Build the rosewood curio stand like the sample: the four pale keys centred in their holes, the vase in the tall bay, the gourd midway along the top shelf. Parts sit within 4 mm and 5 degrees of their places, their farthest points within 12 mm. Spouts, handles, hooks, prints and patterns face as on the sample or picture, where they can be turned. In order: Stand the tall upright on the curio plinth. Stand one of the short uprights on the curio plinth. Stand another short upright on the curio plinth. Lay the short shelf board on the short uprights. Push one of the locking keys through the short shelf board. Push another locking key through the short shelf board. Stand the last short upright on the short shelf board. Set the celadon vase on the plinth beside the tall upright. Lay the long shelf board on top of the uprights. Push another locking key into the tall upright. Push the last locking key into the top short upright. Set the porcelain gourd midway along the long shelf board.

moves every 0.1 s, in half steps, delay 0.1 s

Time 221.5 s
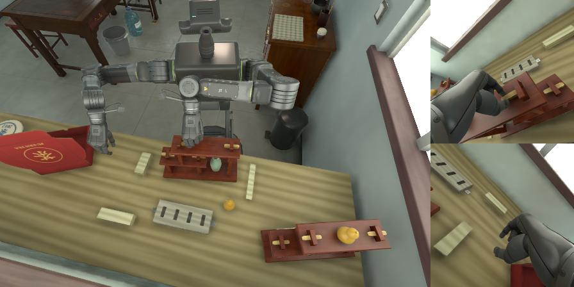C558 R386693362500600500494500400012t515527624i515566625m506544574r490540566l479539560e354671452 L475672357502600500503500600000t516463624i516441625m507455563r490458556l478458551e555624376

L492498502
L492498502
L490498503
L489498501
L489498501
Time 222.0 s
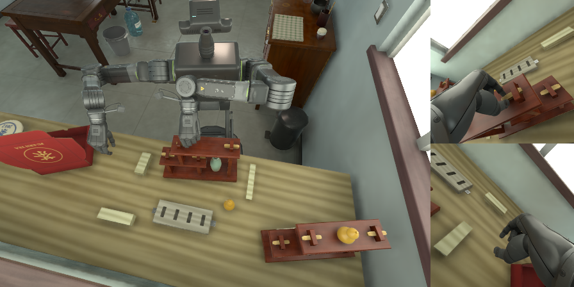C558 R386693362500600500494500400012t515527624i515566625m506544574r490540566l479539560e354671452 L472672357502600500503500600000t516463624i516441625m507455563r490458556l478458551e552624376

L492498502
L492498502
L490498503
L490498503
L494498501
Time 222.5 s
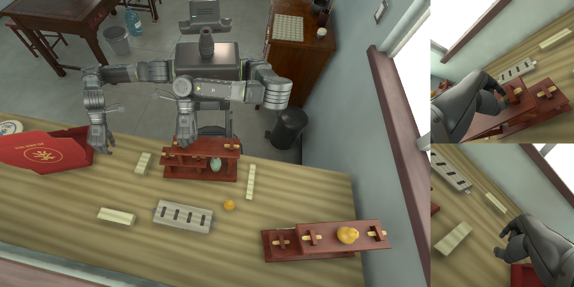C558 R386693362500600500494500400012t515527624i515566625m506544574r490540566l479539560e354671452 L469672357502600500503500600000t516463624i516441625m507455563r490458556l478458551e549624376

L498498501
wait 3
Lt501493498i501507498
Lt500498499i500502499
Lt500501500i500499500
Lt500501500i500499500
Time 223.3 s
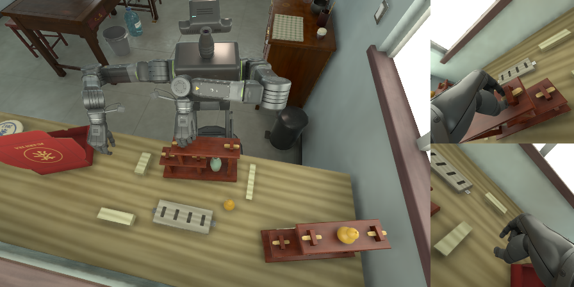C558 R386693362500600500494500400012t515527624i515566625m506544574r490540566l479539560e354671452 L468672357502600499503500600001t516464624i516441625m507455563r490458556l478458551e548624376

Lt500502500i500498500
Lt500502500i500498500
Lt500507500i499494500m500500502r500501501l500501501
Lt500512500i499489500m500499504r500503503
Lt500516500i499485500m500500505r500502506l501502505
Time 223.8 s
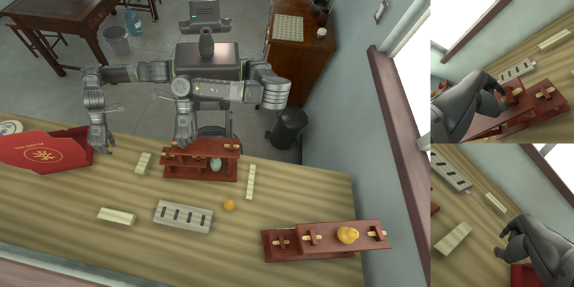C558 R386693362500600500494500400012t515527624i515566625m506544574r490540566l479539560e354671452 L468672357502600499503500600008t515469625i516436625m507455564r490458557l478459551e548624376

Lt500514500i500488500m500502507l501501503
Li500493500m500502507l500500504
Lr500500502l500501504
Lr500500502
Lm500500501r500500502l501501503
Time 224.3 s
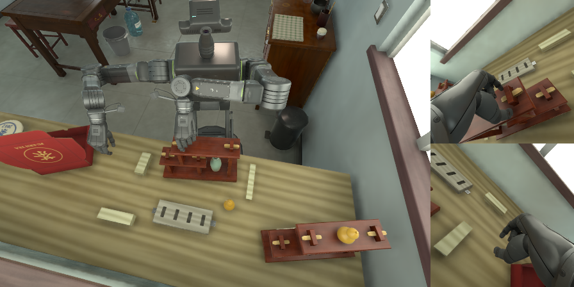C558 R386693362500600500494500400012t515527624i515566625m506544574r490540566l479539560e354671452 L468672357502600499503500600030t515484625i515422625m507456573r490460563l478461557e548624376

L503494501r500500502
L506474499r500500502
L514452492
L531444465502504504500r500500501e535486510
L548452433501508506500
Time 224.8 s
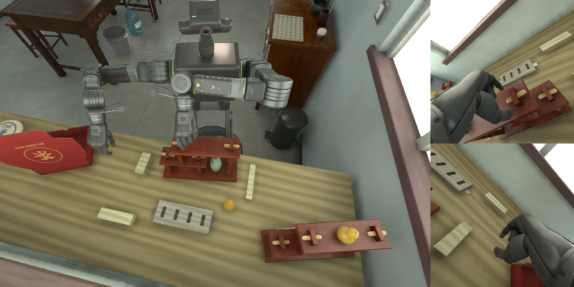C558 R386693362500600500494500400012t515527624i515566625m506544574r490540566l479539560e354671452 L470666356502600499503500600031t515485625i515422625m507457574r490460565l479461559e549623377

L560476410502512508500
L564502404503514510500
L566532407502516512500
L570550419502516512500
L574566430501516511500e580564500
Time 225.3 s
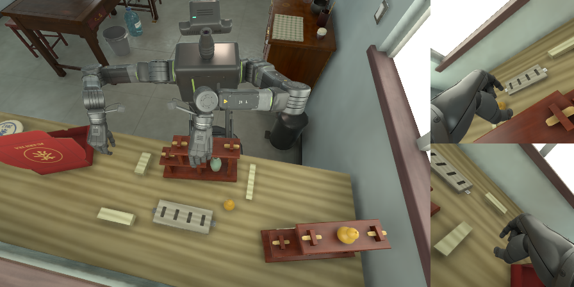C558 R386693362500600500494500400012t515527624i515566625m506544574r490540566l479539560e354671452 L484666335494600502515499599031t515485625i515422625m507457574r490460566l479461559e565630376

L575574441501516511500
L572580447500518513500
L572584452502518512500
L572584452502516512500
L570586453501516511500
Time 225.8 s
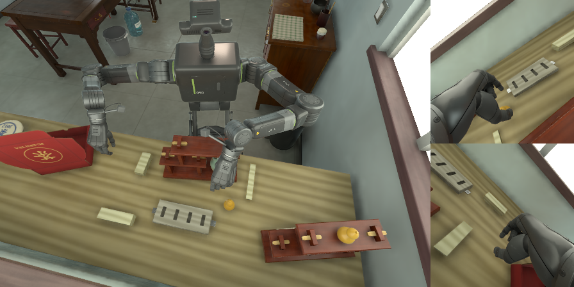C558 R386693362500600500494500400012t515527624i515566625m506544574r490540566l479539560e354671452 L501685320485599506529499596031t515485625i515422625m507457574r490460566l479461559e584647377

L566588457501516511500e539560517
L559590461501514511500e533556519
L543578474
L526564486500504504500
L511534494
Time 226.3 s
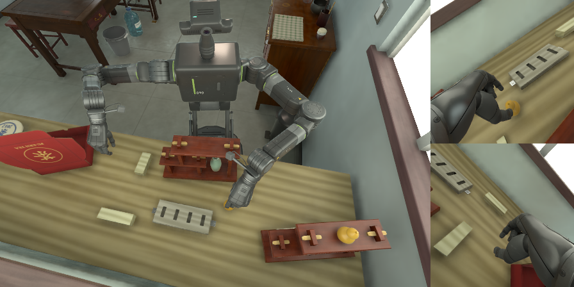C558 R386693362500600500494500400012t515527624i515566625m506544574r490540566l479539560e354671453 L514706311478597509539500592031t515485625i515422625m507457574r490460566l479461559e593662381

hold
L501498502
hold
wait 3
L502496504
hold
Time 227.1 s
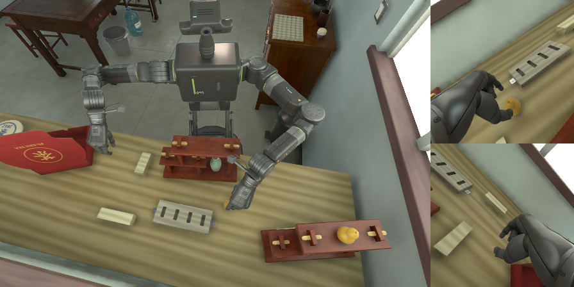C558 R386693362500600500494500400012t515527624i515566625m506544574r490540566l479539560e354671453 L515709311478597510540500592031t515485625i515422625m507457574r490460566l479461559e594665382

hold
hold
L501524502500502500500
L501550502
L501560502500502500500
L503546501
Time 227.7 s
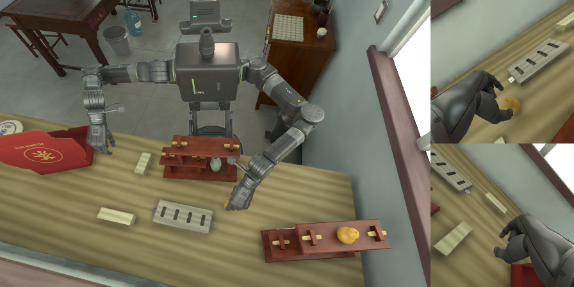C558 R386693362500600500494500400012t515527624i515566625m506544574r490540566l479539560e354671453 L515713311478597510540500591031t515485625i515422625m507457574r490460566l479461559e593667382

L503526501
hold
hold
hold
Lt500495500i500505500
hold
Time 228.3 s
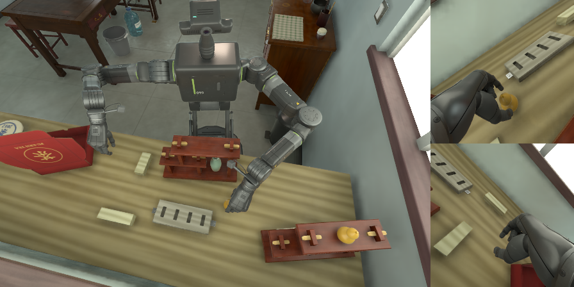C558 R386693362500600500494500400012t515527624i515566625m506544574r490540566l479539560e354671453 L515720311478597510541500591031t515485625i515422625m507457574r490460566l479461559e593671382

Lt500495500i500505500
Lt500495500i500505500
Li500505500
Lt500496500i500505500
Lt500495500i500505500
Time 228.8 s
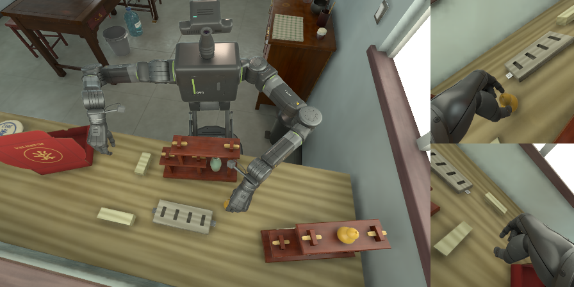C558 R386693362500600500494500400012t515527624i515566625m506544574r490540566l479539560e354671453 L515720311478597510541500591020t516478625i515429626m507457574r490460566l479461559e593671382

Li500505500
Lt499500500i500506500
Lt500496499i501504499
L501498502t500491498i501508498m500500498r500499498l500499498
Lt501486497i501510497m500500497r500500497l501500497
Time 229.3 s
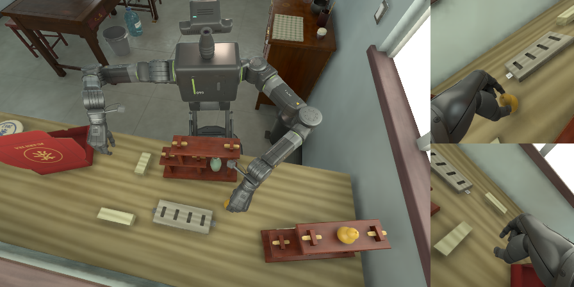C558 R386693362500600500494500400012t515527624i515566625m506544574r490540566l479539560e354671453 L515720311478597510541500591016t515476625i515434626m507457574r490460566l479461559e593671382

L501488502i501510497
L502472504t501486497i501512497m500500497r500500497l501500497
L498450505t501487497m500500497r500500497e502472499
L495432512i502512497m500500497l500500498e501462497
L487416518m500500497r500500497l500500498
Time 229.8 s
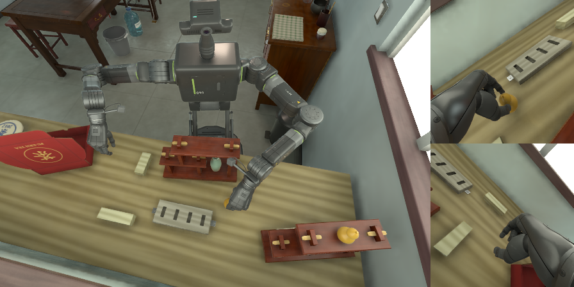C558 R386693362500600500494500400012t515527624i515566625m506544574r490540566l479539560e354671453 L514714311478597510541500591014t515474624i515434626m507456569r490460561l479461555e594668382

L480406527
L477396533m500500497r500499497l500499498
L473394538
L473394538m500500497l500499498e489444497
L471394539e487442498
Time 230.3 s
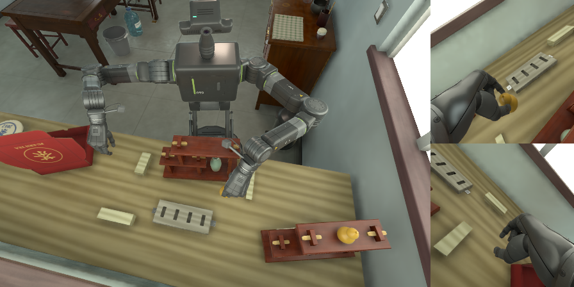C558 R386693362500600500494500400012t515527624i515566625m506544574r490540566l479539560e354671453 L509693317478597510541500591014t515474624i515434626m507456565r490459558l479460553e593658382

L472396540m500499498r499499499l500499499e483440498
L470396541
L470396541
L470400546t502488497r500499499
L469406556
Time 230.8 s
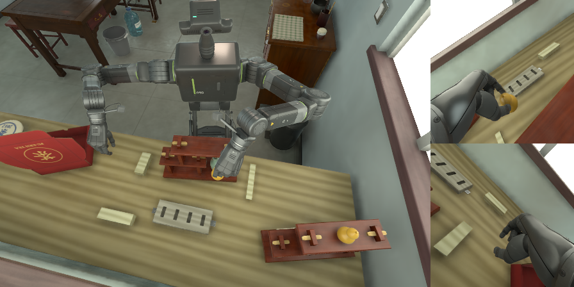C558 R386693362500600500494500400012t515527624i515566625m506544574r490540566l479539560e354671453 L501666328478597510541500591015t515474624i515434626m507455563r490458557l478459551e589644381

L468414567
L469434581e486448512
L468462592
L473492592
L478518580
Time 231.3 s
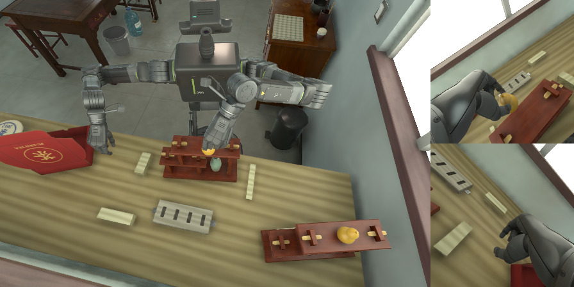C558 R386693362500600500494500400012t515527624i515566625m506544574r490540566l479539560e354671452 L493650346478597509541500591015t516474624i515434626m507455563r490458556l478459551e586632383

L488534557
L496538530
L500528509
L503514501
hold
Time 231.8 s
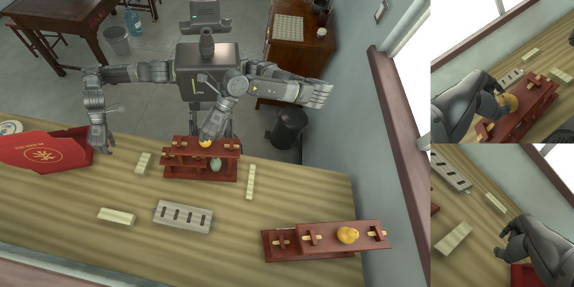C558 R386693362500600500494500400012t515527624i515566625m506544574r490540566l479539560e354671452 L490657355478597510541500591015t516474624i515434626m507455563r490458556l478459551e587633384

hold
hold
L501498502
L501504502
L503508501
L503510501
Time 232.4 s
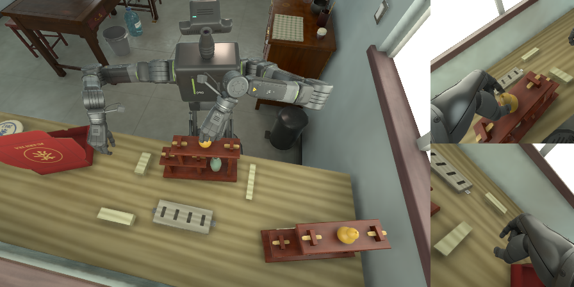C558 R386693362500600500494500400012t515527624i515566625m506544574r490540566l479539560e354671452 L490659356478597510541500591015t516474624i515434626m507455563r490458556l478459551e587634383

L502508499
L503506501
L503506501
L503506501
L501506502
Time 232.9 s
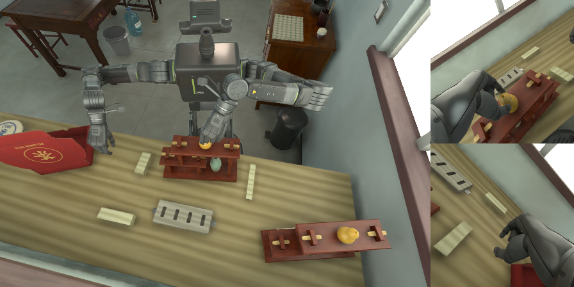C558 R386693362500600500494500400012t515527624i515566625m506544574r490540566l479539560e354671453 L490661355478597510541500591015t516474624i515434626m507455563r490458556l478459551e587635383

hold
hold
L503498501
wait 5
Lt500493499i501508498
Lt500499500i500501500
Lt500501500i500499500
Lt500501500i500498500
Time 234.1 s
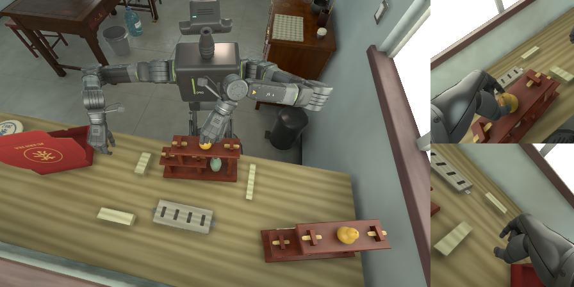C558 R386693362500600500494500400012t515527624i515566625m506544574r490540566l479539560e354671453 L490661355478597510541500591017t516476625i515433626m507455563r490458556l478459551e587635383

Lt500502500i500498500
Lt500502500i500497500
Lt500507500i500492500m500501503r500501502l500501502
Lt500508500i500490500m500501507r500501504l500501503
Lm500502507l501503504
Lm499500506r500501506l501501505
Lm499500505
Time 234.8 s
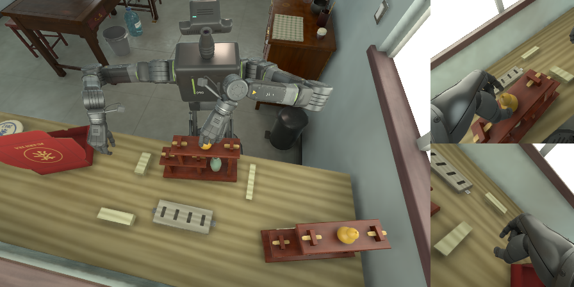C558 R386693362500600500494500400012t515527624i515566625m506544574r490540566l479539560e354671452 L490661355478597510541500591029t515484625i515422626m507457569r490459559l478460554e587635383

Lr500501505
L503492501r500500502l500500502
L503472501r500500502
L506450503m500500501
L520428507l500500501
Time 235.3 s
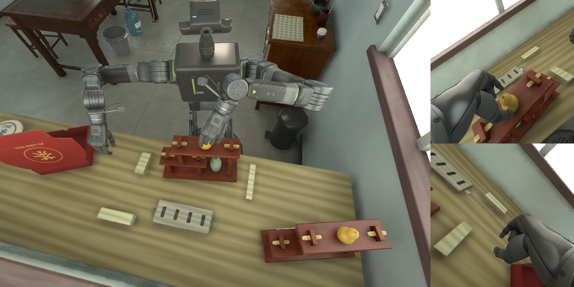C558 R386693362500600500494500400012t515527624i515566625m506544574r490540566l479539560e354671452 L490660355478597510541500591031t515485625i515421626m506457574r490460565l479461559e587635383

L543426513
L571438518i500501500
L593462524
L604476528e573514554
L606484527e574518560
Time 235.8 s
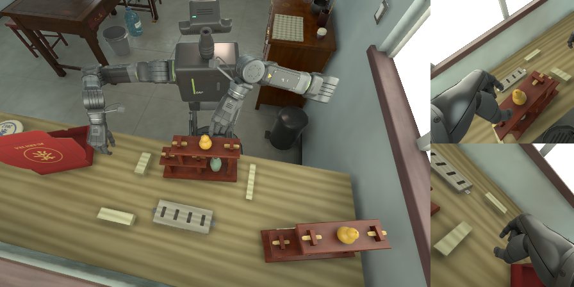C558 R386693362500600500494500400012t515527624i515566625m506544574r490540566l479539560e354671452 L502645358478597509541500591031t516485625i515422626m506457574r490460566l478461559e594632390

L604486528
L594490526
L574492519
L552494512
hold
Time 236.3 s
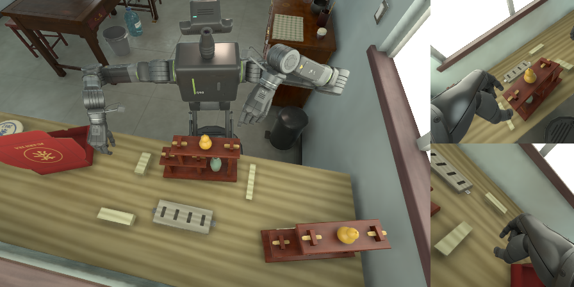C558 R386693362500600500494500400012t515527624i515566625m506544574r490540566l479539560e354671453 L525642365477597509541501591031t516485625i515422626m506457574r490460566l478461559e610637403

L508498502
hold
hold
hold
hold
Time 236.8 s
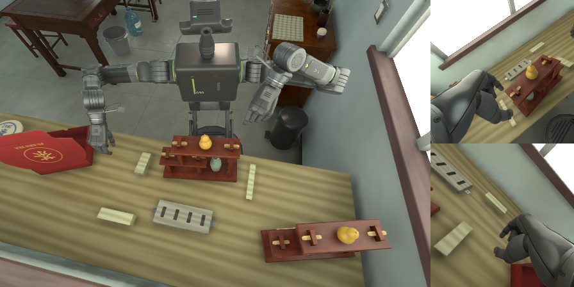C558 R386693362500600500494500400012t515527624i515566625m506544574r490540566l479539560e354671453 L528642365478597510541500591031t516485625i515422626m506457574r490460566l478461559e612638405

L502500499
hold
hold
L502500499
hold
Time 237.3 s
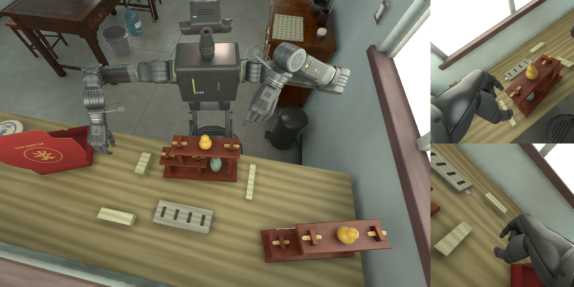C558 R386693362500600500494500400012t515527624i515566625m506544574r490540566l479539560e354671453 L528642365478597510541500591031t516485625i515422626m506457574r490460566l478461559e612638405

hold
hold
hold
hold
hold
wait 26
done
